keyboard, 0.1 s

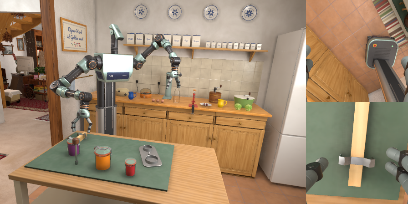R -474 525 1222, -5 96 -28, -100 -5 3, 84, tips 0 -51 146, 12 50 146, -12 50 147. L 199 259 1687, 0 100 0, -76 0 -65, 126, tips 0 75 145, 12 -74 147, -12 -74 147. Base. Camera 604, 1 24 97, 100 -5 0

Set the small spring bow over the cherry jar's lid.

R> f7
